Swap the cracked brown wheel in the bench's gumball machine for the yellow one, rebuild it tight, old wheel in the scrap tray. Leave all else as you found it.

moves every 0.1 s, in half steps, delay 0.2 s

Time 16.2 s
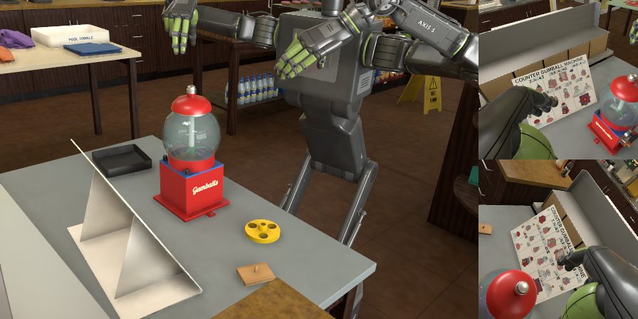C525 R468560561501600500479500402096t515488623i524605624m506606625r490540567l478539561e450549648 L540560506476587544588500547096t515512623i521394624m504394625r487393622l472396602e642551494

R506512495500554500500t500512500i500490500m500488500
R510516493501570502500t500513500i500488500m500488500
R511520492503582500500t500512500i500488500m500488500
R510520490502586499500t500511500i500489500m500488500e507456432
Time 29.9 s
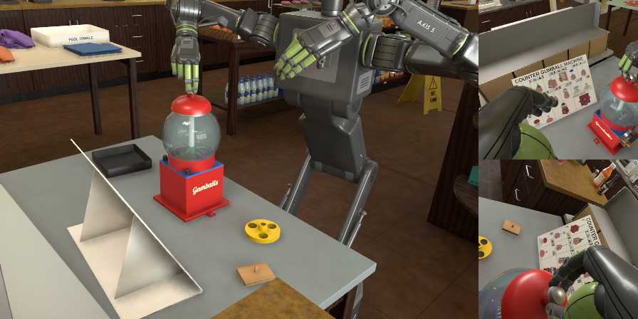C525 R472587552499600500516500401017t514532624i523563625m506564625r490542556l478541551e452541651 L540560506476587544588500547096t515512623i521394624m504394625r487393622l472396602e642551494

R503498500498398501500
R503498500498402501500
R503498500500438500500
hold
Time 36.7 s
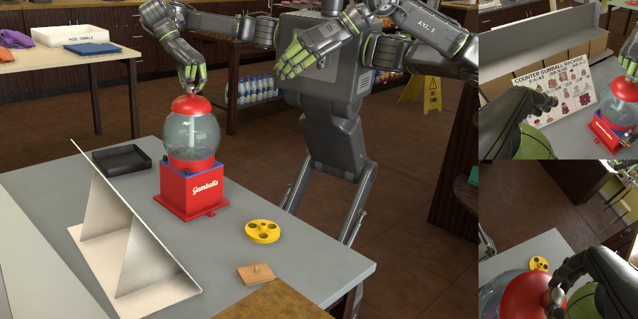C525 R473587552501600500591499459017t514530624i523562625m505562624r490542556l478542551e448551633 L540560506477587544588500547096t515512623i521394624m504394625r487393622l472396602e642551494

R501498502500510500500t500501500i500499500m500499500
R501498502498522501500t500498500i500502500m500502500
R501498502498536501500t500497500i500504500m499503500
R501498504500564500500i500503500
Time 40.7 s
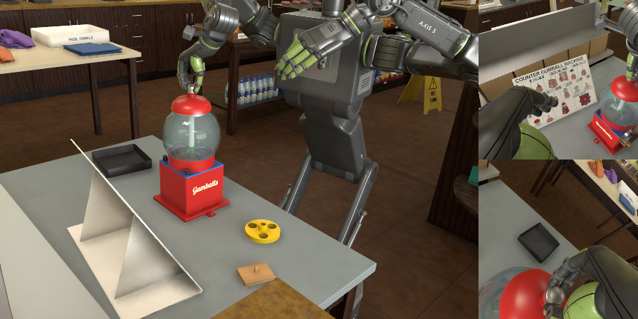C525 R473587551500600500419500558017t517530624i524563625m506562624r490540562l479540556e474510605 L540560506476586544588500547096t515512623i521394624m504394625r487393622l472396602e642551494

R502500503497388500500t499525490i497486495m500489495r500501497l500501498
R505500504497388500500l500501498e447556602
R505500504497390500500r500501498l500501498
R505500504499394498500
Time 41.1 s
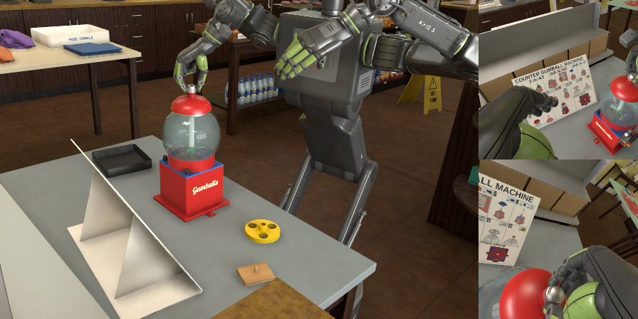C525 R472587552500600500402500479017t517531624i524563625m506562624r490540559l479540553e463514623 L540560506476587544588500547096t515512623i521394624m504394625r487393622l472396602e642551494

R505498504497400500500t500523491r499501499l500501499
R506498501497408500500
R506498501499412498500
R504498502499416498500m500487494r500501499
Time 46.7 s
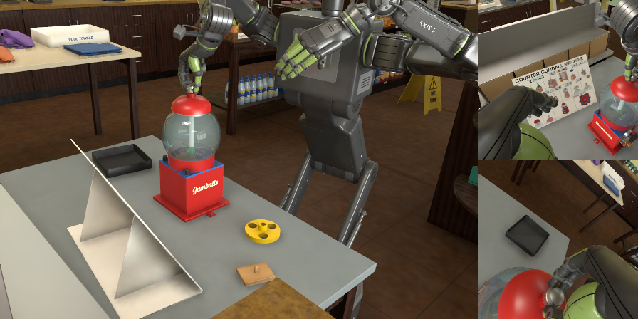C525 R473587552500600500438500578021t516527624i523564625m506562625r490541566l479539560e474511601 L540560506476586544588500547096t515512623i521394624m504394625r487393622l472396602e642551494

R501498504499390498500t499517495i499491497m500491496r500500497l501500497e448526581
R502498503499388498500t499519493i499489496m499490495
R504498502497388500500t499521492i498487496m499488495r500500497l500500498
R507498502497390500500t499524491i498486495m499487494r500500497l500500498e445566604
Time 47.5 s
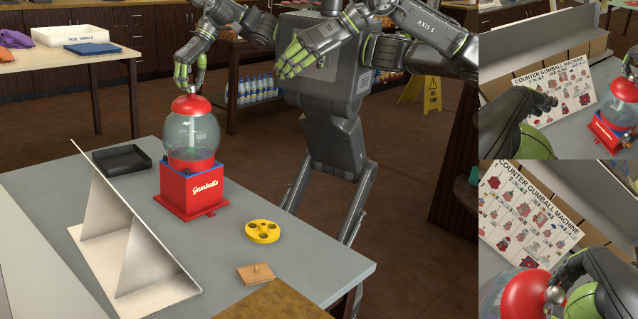C525 R472587552499600500433500426016t516532624i524563625m505562625r491540559l479539553e457524637 L540560506477587544588500547096t515512623i521394624m504394625r487393622l472396602e642551494

R506496501496414498500r499501499l500501499
R506496501498416497500
R503496500499418498500e486548498
R503496500500416500500r500501499l500501500e482556479
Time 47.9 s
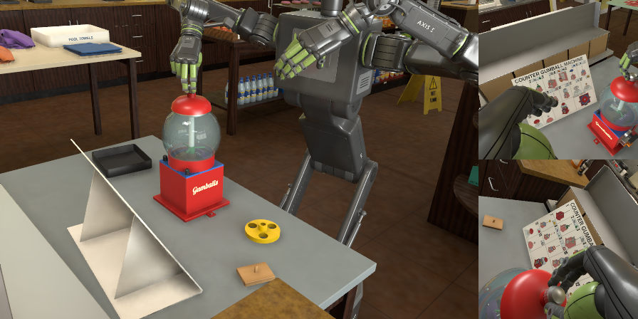C525 R472587552499600500495500400016t515532624i524563625m505562625r490542557l479541551e453537650 L540560506477587544588500547096t515512623i521394624m504394625r487393622l472396602e642551494

R503496500500410500500t501520493i498489497m500488495e480560460
R503498500500404500500t501516494i498491497m501490495r500501499
R503498500500398500500
R504498502500406500500t501515495m500490496
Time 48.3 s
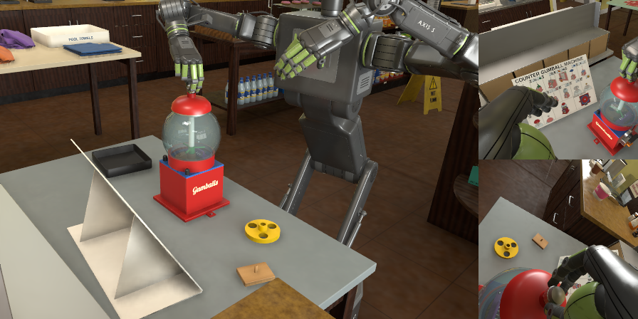C525 R472587552499600500549501413016t515531624i524562625m505562625r490542556l478542551e450548646 L540560506476587544588500547096t515512623i521394624m504394625r487393622l472396602e642551494

R504496502500444500500t501516495i498492497
R502496503500480500500t501519494i498492497
Rt501523492i498490497m500490495
Rt500520494i499492498m500491496
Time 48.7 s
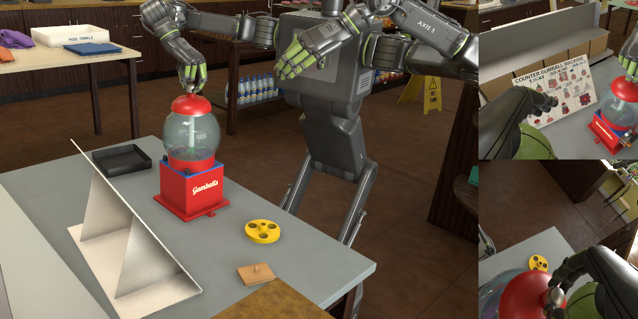C525 R473587552500600500591500458017t516529624i524562625m506561625r490543556l478542551e448551633 L540560506477587544588500547096t515512623i521394624m504394625r487393622l472396602e642551494

R502498503500502500500t500513496i499494498m500494497
R502498503500506500500t500503499i500499499m500498499
R502496503500512500500t500498500i500502500m500501500
R501496502500524500500t501497500i500504500m500503500
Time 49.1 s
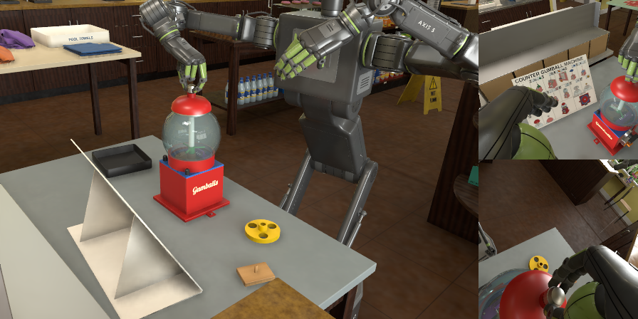C525 R473587552500600500591500459018t515530624i523562625m505562625r490543556l478542551e448551633 L540560506476587544588500547096t515512623i521394624m504394625r487393622l472396602e642551494

R501498502500542503500
R501498504501572502500t501499500i500501500
R502498503500594500500e508488564
R502498503499598498500
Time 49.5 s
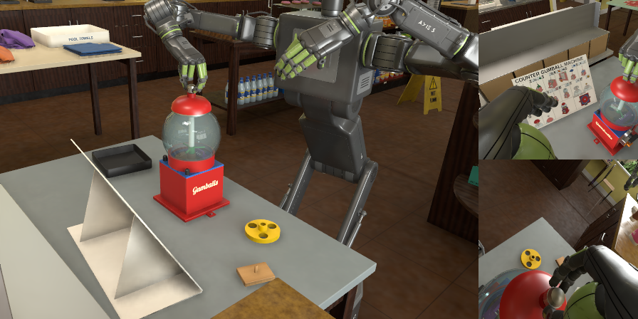C525 R473587552499600501578501438024t515526624i523566625m505564625r490543556l478542551e448551637 L540560506476587544588500547096t515512623i521394624m504394625r487393622l472396602e642551494

R504498502499592498500e510478537
R503498500500588500500
R503498500500586500500
R504498502502586499500
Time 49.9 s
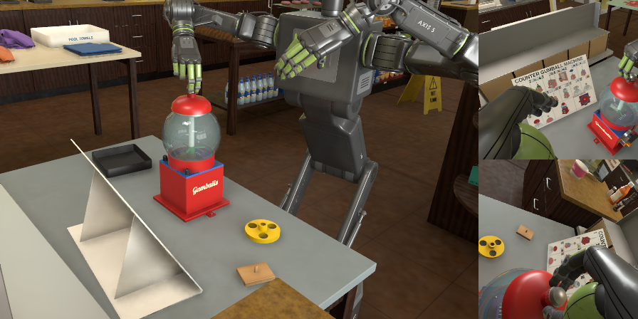C525 R473587552499600500518501402025t515526624i523565625m505566625r490543556l478542551e450548649 L540560506476587544588500547096t515512623i521394624m504394625r487393622l472396602e642551494

R502498503502590499500
R501500502502596499500m500497499
R501500502502602499500e508450417
R501498502503608500500e516438401
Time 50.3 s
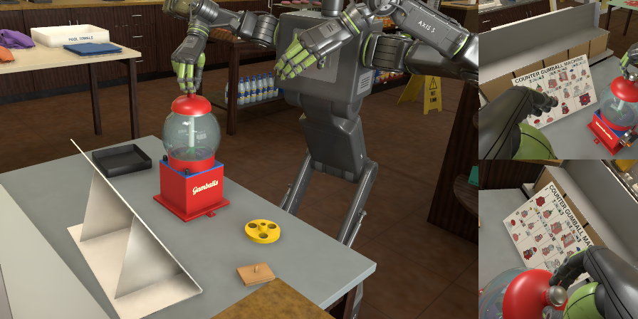C525 R473587552500600500453500412026t515526624i523566625m505567625r490543556l478542551e451543646 L540560506477587544588500547096t515512623i521394624m504394625r487393622l472396602e642551494

R500498503503614500500m500496499e527440390
R500498503501614502500e536448391
R501498504503612500500e550438403
R501498504502614499500e562428413
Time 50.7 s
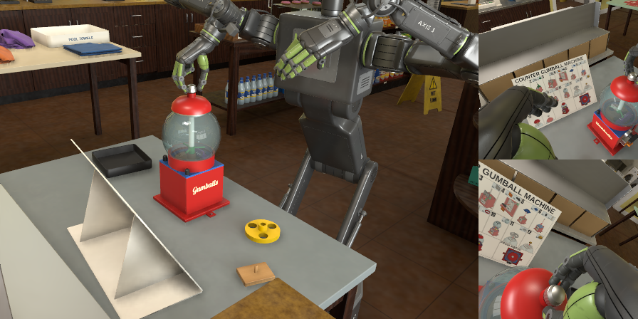C525 R472587552500600500407500464025t515526624i524566625m505565625r490543556l478542551e454531626 L540560506477587544588500547096t515512623i521394624m504394625r487393622l472396602e642551494

R500496503500614500500i499498499m500501500e558448424
R498496501501612502500e552466433
R498498501500600500500i500499500
R498496501500582500500i500501500e525494464
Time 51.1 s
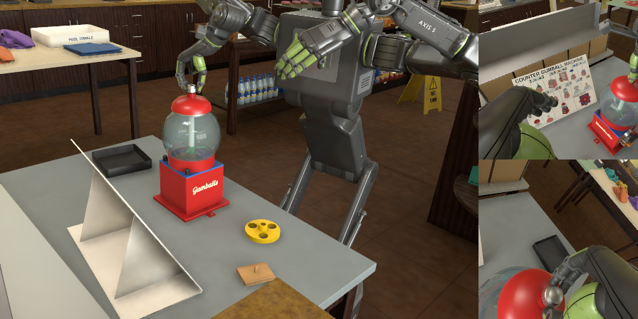C525 R473587552500600500411500546024t515526624i523565625m505563624r490543556l478542551e465518608 L540560506476587544588500547096t515512623i521394624m504394625r487393622l472396602e642551494

R500498503500572500500e532484469
R500496503500554500500i500501500m500502500r500499502l500499501e535476476
R500498503500526500500
Rl500500501
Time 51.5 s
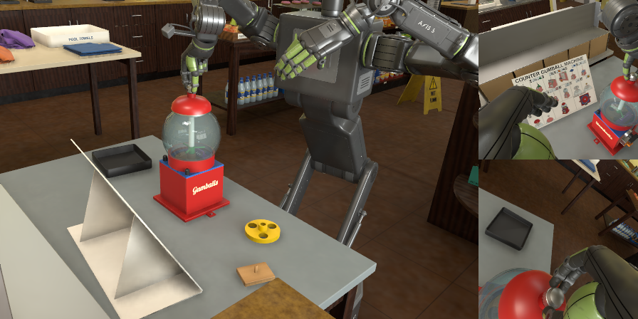C525 R473587552500600500458500591024t515526624i523565624m505565625r490543556l478542551e473515599 L540560506476586544588500547096t515512623i521394624m504394625r487393622l472396602e642551494

Rm500501500r500500502l500500502
Ri500501500
R500498503499498498500t500504501i501498501m501496501r500498508l501498507
R500498503499496498500m501496501
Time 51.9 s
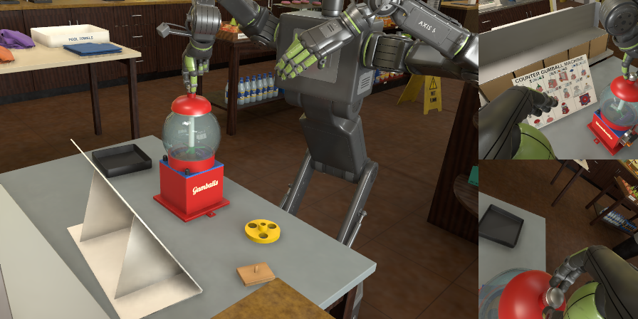C525 R473587552500600501469499595026t515526624i523566624m505567625r490542558l478541553e475513598 L540560506476586544588500547096t515512623i521394624m504394625r487393622l472396602e642551494

R500498503498492501500t500505500m501496500r500499506
R501498504498490501500t500502499i500498500
R501498504500482500500t500512497i499496499m500495498r500501499l500500499
R501500504500472500500t501522493i498491497m499490496r500500497l500500497
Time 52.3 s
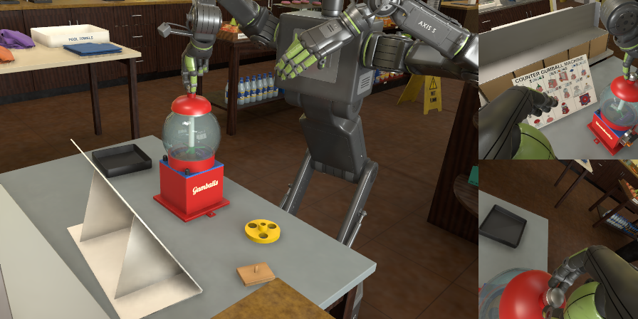C525 R473587552500600500466500594022t515527625i524564625m506564626r490540566l479539559e475513598 L540560506476586544588500547096t515512623i521394624m504394625r487393622l472396602e642551494

R501498504500448500500t502530488i498487495m499487494l501500497e502488513
R501498504500416500500t502528489r500500497
R501498504500396500500t501528489r500500497l501501498
R499498506499390498500i498487496m500488495l501501498
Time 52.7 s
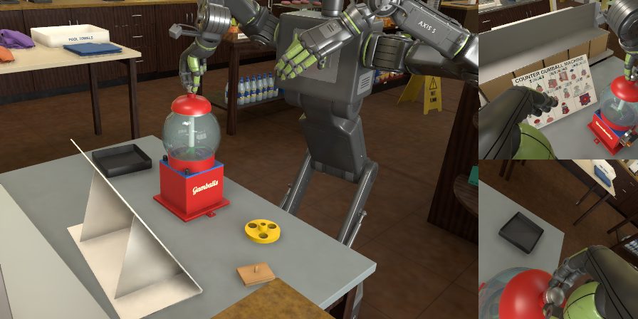C525 R473587551500600500438500579017t517530624i523563625m506562625r490540563l479539557e475511600 L540560506476586544588500547096t515512623i521394624m504394625r487393622l472396602e642551494

R501498504499388498500t499527490r500500497l500500498e456514575
R502498503499388498500r500500497l500500498
R502500503497388500500
R505500504497388500500i498486495m499487494r500501497l500501498
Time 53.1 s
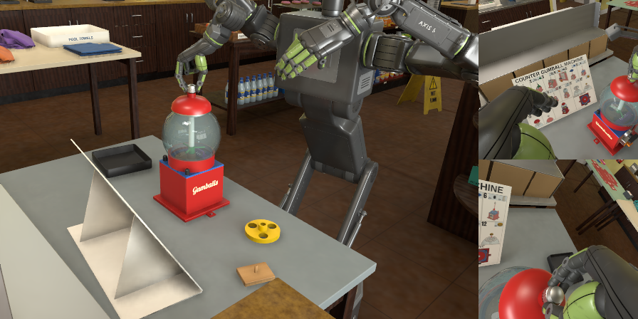C525 R473586552500600500400500508017t518531624i524563625m507562625r490540560l479540554e469511613 L540560506476586544588500547096t515512623i521394624m504394625r487393622l472396602e642551494

R507500502497390500500e448574604
R507500502497394500500
R505498504497400500500t499525490m499485493r499501499l500501499
R506498501499408498500
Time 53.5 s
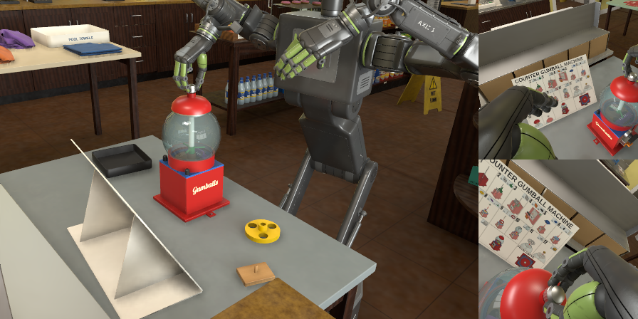C525 R472586552499600500426500432016t516532624i524563625m506563625r490541557l479541552e458522635 L540560506476587544588500547096t515512623i521394624m504394625r487393622l472396602e642551494

R506498501499412498500
R504498502496416498500r500502499
R503498500496418498500e487548510
R502498499499418498500e483552488
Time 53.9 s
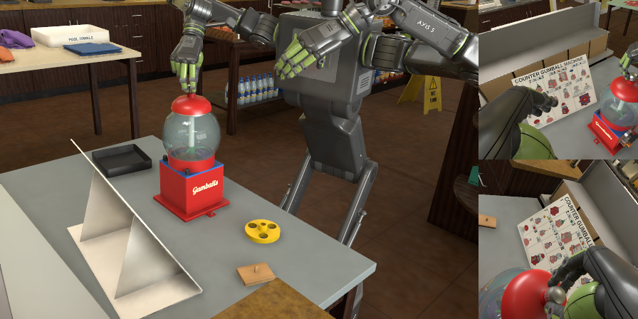C525 R472587552499600501487500401016t515532624i524563625m505563625r490542556l478542551e453535649 L540560506476587544588500547096t515512623i521394624m504394625r487393622l472396602e642551494

R502498499500412500500e480558467
R502498499500406500500e482554449
R502498499500400500500
R503498500498396501500
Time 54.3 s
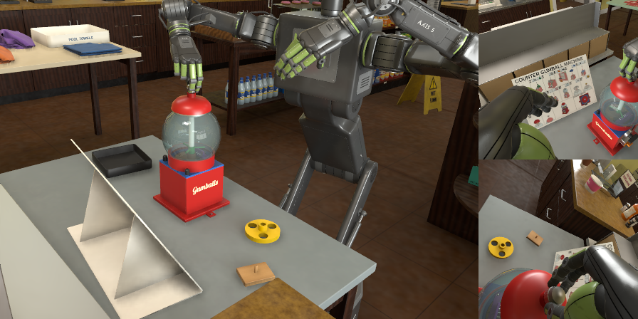C525 R472587552499600500541501409016t515532624i524562625m505563625r490543556l478542551e450546648 L540560507476587544588500547096t515512623i521394624m504394625r487393622l472396602e642551494

R503498500498422501500
R503498500500466500500
hold
hold
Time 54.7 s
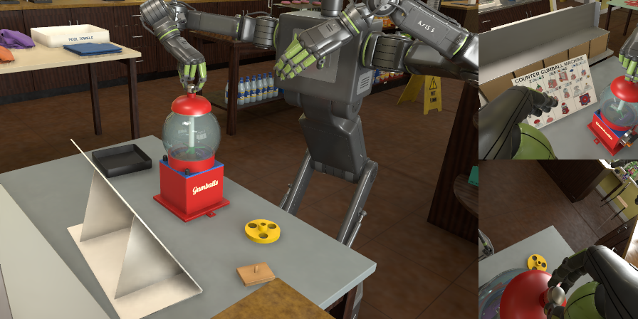C525 R472587552500600500590500456016t515531624i524562625m505562625r490543556l478542551e448551634 L540560506477587544588500547096t515512623i521394624m504394625r487393622l472396602e642551494

R503498500501504502500t500524491i498489496m500488495
R503498500501510502500t500511497i499495499m501494498
R503498500500522500500t500499500i500501500m500501500
R503498500500536500500t500498500i500503500m500503500
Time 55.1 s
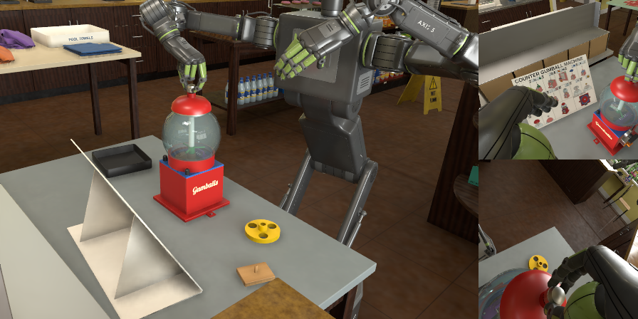C525 R472587552500600500591500458016t515531624i524562625m505562625r490543556l478542551e448551633 L540560506476587544588500547096t515512623i521394624m504394625r487393622l472396602e642551494

R502498503500566500500t500497500i500505500m499504500e504492552
R502498503500590500500
R502496503500596500500i500501500e510480560
R504496502500592500500t501498500i500501500m501501500r500498504l500499501
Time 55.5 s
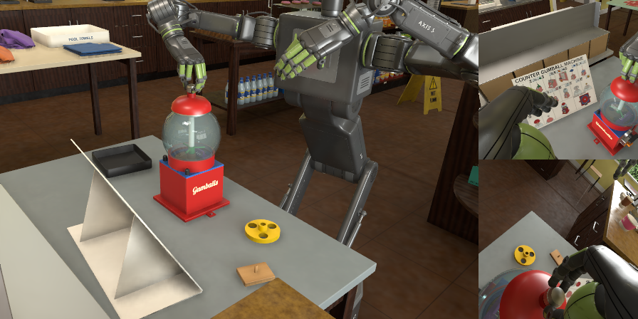C525 R472587552500600501568501427024t515527624i524566625m505566625r490543556l478542551e449551640 L540560506476586544588500547096t515512623i521394624m504394625r487393622l472396602e642551494

R506496501499590498500t500499500r500499503l501498505
R504498499500590497500t500499500i499501500r500498507l500499504
R503498500502590499500l500499503
R501498502503592500500r500499504l500500502e502462463
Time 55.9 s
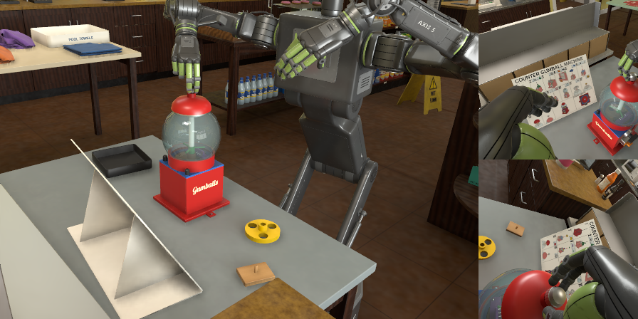C525 R473586552500600500505500400027t515526624i524567625m505567625r490542559l479540554e450547650 L540560506476587544588500547096t515512623i521394624m504394625r487393622l472396602e642551494

R501498502503596500500r500500502
R501498502500602500500m501500500l501500502
R501498502500608500500r500500501e516446401
R501498502503612500500e526438391
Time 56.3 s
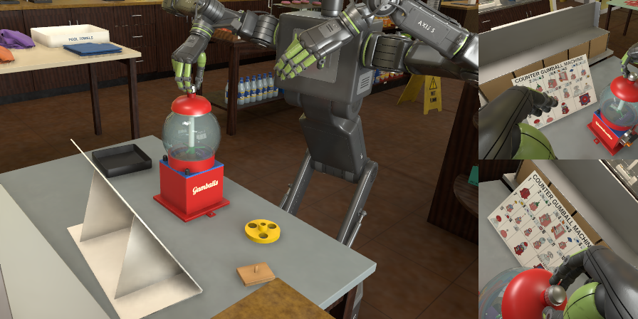C525 R473586552500600500439500421027t515526624i524568625m506568625r490541564l478540557e451540643 L540560506477587544588500547096t515512623i521394624m504394625r487393622l472396602e642551494

R498498501503614500500l500500501e535444389
R498498501503614500500e547440400
R500498503503614500500e561430412
R500496503501616502500r500500501l500499501e561444422
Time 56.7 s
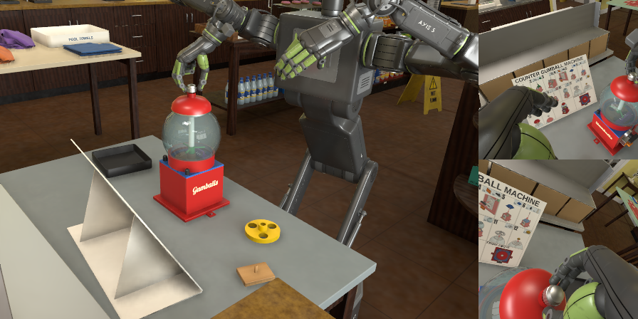C525 R472586552500600500400500492027t515526624i524568625m507568625r490541565l479540558e455529622 L540560506477587544588500547096t515512623i521394624m504394625r487393622l472396602e642551494

R500496503500614500500e552462433
R500498503500604500500e538482447
R498496501500588500500e528492461
R500500503500578500500e533484468
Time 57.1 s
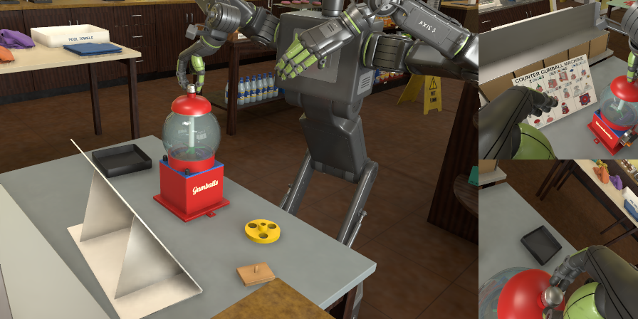C525 R473586552500600500428500570027t515526624i523568625m507568625r490541566l478539559e468517605 L540560506476586544588500547096t515512623i521394624m504394625r487393622l472396602e642551494

R498498504500554500500e532478479
R500496503
R501498504499504498500
hold
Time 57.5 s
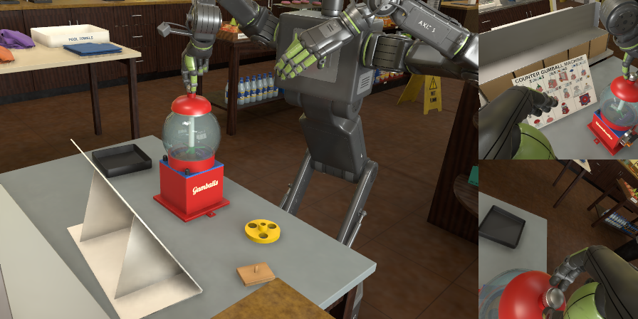C525 R473586552499600500469499595028t515525624i523568625m507568625r490541566l478539559e475513598 L540560506476586544588500547096t515512623i521394624m504394625r487393622l472396602e642551494

Rt500503500i500499500m500497500
R500498503500496500500t500505500i500496500m500495500
Rt500502500m500495500
R500498503500492500500t500499500i500496500m500495500
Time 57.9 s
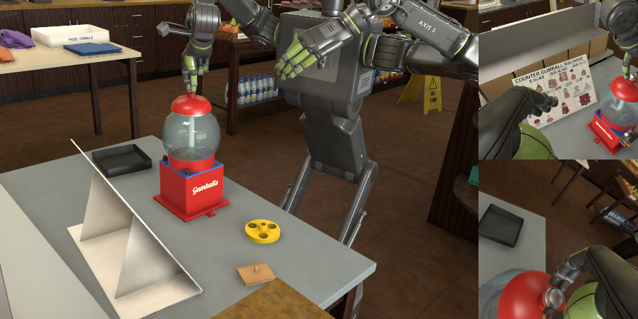C525 R473586552500600500469500595026t515526625i523567625m507567625r490541566l478539559e475513598 L540560506476586544588500547096t515512623i521394624m504394625r487393622l472396602e642551494

R500500503500488500500t500499500i500496501
R500500503500480500500t500504499i500501500m500499499
R500498503500468500500t501513497i499497499m499495498r500500498l501501499
R501498502500442500500t502520494i499494497m499492496r500500497l501501497
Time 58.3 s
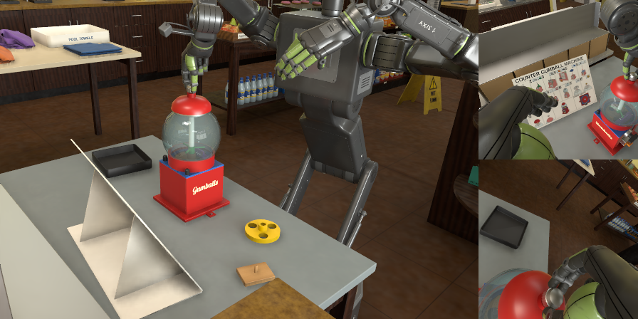C525 R473586552500600500464500593022t515526625i524563625m507562626r490541566l478539559e475513598 L540560506476586544588500547096t515512623i521394624m504394625r487393622l472396602e642551494

R501498504500412500500t501517495e495482536
R501498504497394500500t500518494i499492497m500492496r500500497
R502498506497388500500t499519494i499491497m500491496r500500497l500500498
R504498505499388498500t499522493i499490497m500490496l500500498e452520576
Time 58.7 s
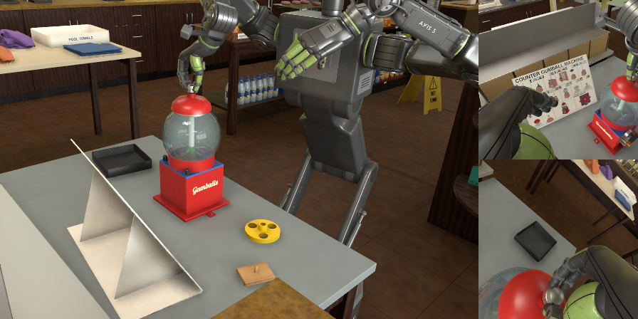C525 R473586552500600501421499562018t517530624i523563625m506561625r490541563l479540557e474510603 L540560506476586544588500547096t515512623i521394624m504394625r487393622l472396602e642551494

R502498503500390500500t498524491i498488496m500489495r500500497l500501498
R502500503499390498500t498525491i498487496m500488495l500501498
R505498504499388498500r500501497l500501498e455548606
R507498502497392500500m500487494l500501498
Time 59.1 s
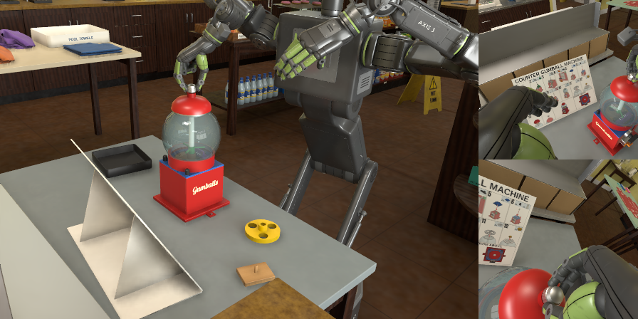C525 R472586552500600500401500483017t517531624i524563625m506562625r490541560l479540554e465513619 L540560506476586544588500547096t515512623i521394624m504394625r487393622l472396602e642551494

R507500502497396500500t498523491i497486495r500501498l500501498
R507498502498402497500e476562581
R506498501498410497500
R506498501497416500500i498486495m499484493r499501499
